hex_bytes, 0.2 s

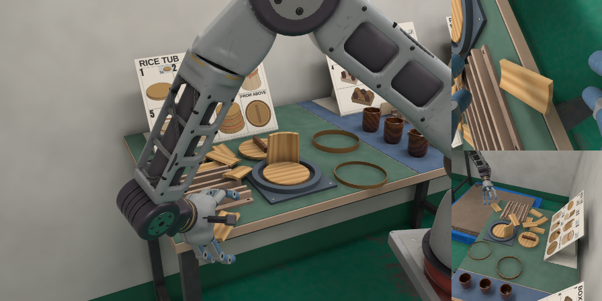R -28 517 710, 44 63 64, -11 74 -66, 109, tips 18 -63 147, 18 62 146, -18 63 147, -18 -63 146. Camera 562, -2 44 90, 100 5 0

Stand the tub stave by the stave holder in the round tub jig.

7DA8B37E2BC877F880228800800800800800800800800800800800800
